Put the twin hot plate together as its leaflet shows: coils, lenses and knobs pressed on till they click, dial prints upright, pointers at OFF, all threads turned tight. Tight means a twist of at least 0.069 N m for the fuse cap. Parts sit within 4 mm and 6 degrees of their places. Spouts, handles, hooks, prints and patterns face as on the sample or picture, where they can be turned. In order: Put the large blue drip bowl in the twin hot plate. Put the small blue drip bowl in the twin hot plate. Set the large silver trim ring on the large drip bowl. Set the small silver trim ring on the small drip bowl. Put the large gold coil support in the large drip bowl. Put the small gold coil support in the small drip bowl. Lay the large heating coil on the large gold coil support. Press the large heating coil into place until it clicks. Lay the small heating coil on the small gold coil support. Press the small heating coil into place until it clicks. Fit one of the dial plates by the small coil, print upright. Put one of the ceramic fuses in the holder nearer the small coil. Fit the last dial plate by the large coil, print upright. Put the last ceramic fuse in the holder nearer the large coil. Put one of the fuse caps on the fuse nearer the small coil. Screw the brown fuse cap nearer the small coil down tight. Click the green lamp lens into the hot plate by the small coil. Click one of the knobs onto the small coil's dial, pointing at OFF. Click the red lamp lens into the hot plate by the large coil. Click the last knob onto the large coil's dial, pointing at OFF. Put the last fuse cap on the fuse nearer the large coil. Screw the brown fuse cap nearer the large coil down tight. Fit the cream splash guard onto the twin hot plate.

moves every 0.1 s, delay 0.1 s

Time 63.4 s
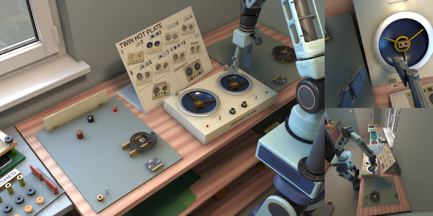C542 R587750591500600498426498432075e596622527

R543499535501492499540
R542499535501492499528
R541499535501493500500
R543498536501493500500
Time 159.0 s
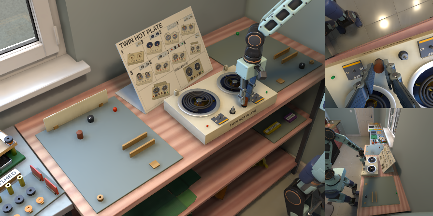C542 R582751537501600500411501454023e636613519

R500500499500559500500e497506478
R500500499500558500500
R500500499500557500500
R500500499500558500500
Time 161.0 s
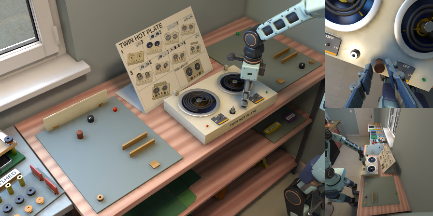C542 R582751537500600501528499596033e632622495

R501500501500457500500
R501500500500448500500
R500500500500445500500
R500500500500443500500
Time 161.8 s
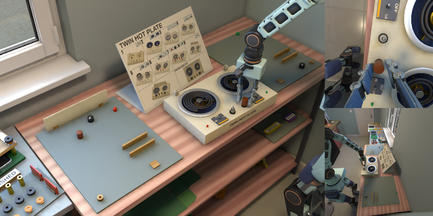C542 R582751537500600501408500539033e635615511

R500500500500443499500
R500500500500444499500
R499500500499443500500
R500500500499444500500
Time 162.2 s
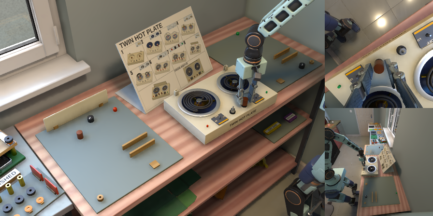C542 R582751537501600501410501456033e635613518

R500500501500444500500
R500500500500444500500
R500500500500444500500
R500500500500443500500
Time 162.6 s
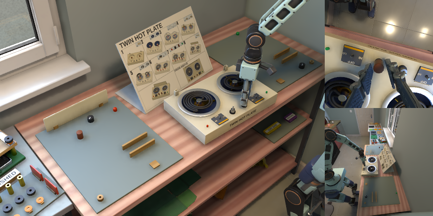C542 R582751537501600500474500404033e636612526

R500500500500443500500
R500500499500444500500e502500514
R500500500500444500500
R500500500500443500500
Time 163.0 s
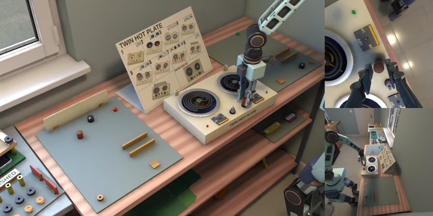C542 R582751536500600500555500416033e637612533

R500500500500443500500
R500500500500443499500
R500500500500444499500
R500500500499443500500
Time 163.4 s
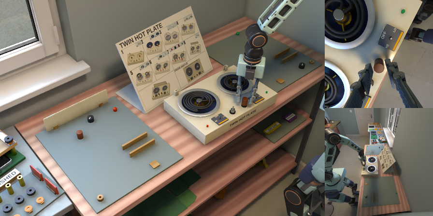C542 R582751536500600500597500476033e638613541

R501500500499443500500e502503516
R501500500500444500500
R500500499500444500500
R500500500500452500500
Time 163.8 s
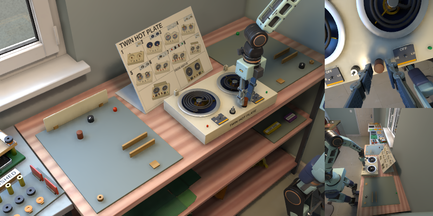C542 R582751536501600500576500565033e639614548

R500500501500465500500
R500500500500478500500
hold
R500500500499498500500
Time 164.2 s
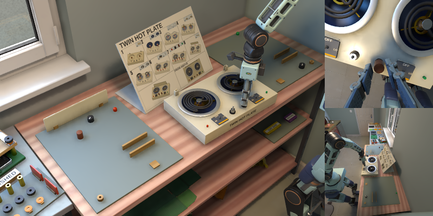C542 R582751536501600500530500595033e639616553

hold
hold
hold
R500501499500500500486
hold
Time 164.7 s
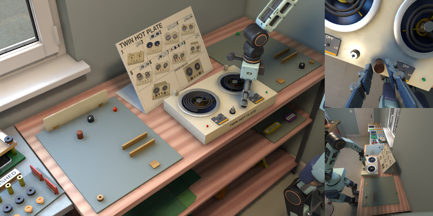C542 R582751536501600499528501596033e639616554

R500500500
hold
hold
hold
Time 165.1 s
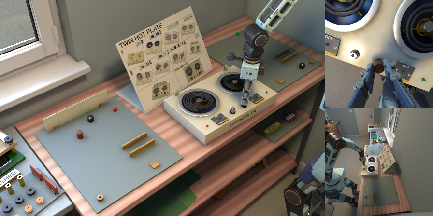C542 R582751536501600499528501596023e639616554

R500499499500506500495
R500499499500516500500
R500499499500529500500
R500500499500543500500
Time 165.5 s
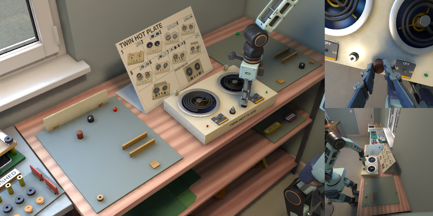C542 R582751536501600499544500590023e639616553

R500500499500552500500
R499500499500555500500
R499500499500557500500
R499500499500556500500
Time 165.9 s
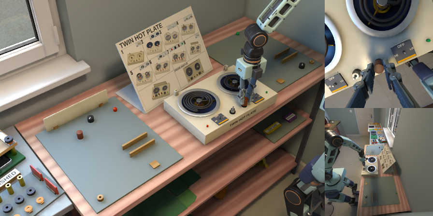C542 R582751536501600499590500544023e639614547

R499500499500557500500e498496478
R499500499500557500500
R499500499500558499500
R500500499500557499500
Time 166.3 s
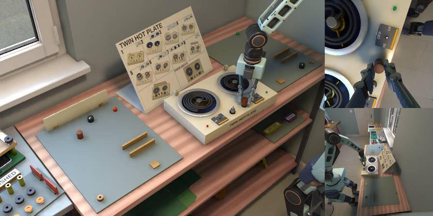C542 R582751536500600499588499452023e638612538

R500500499500557500500
R500500499500556500500
R500500499500557499500
R500500499500556499500
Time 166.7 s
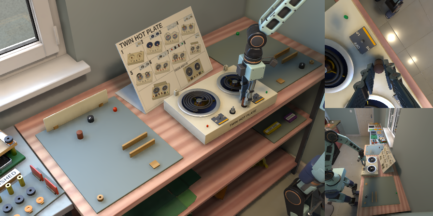C542 R582751537500600500521500402023e637612531

R500500499500556500500
R500500499500557500500
R500500499499556500500e498503481
R500500500499557500500
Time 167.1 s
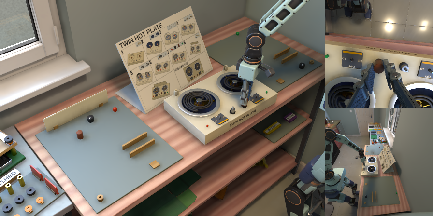C542 R582751537501600500441501419023e636612524

R500500499500557500500
R500500499500557500500
R500500499500557500500
R500500499500556500500
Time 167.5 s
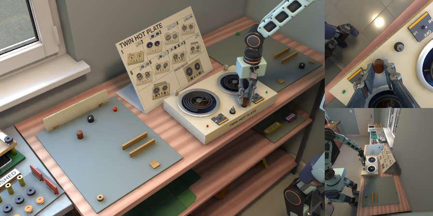C542 R582751537501600501400501491023e635614515

R500500499500557500500
R500500499500557500500
R500500499500556500500e497507478
R500500499500557500500
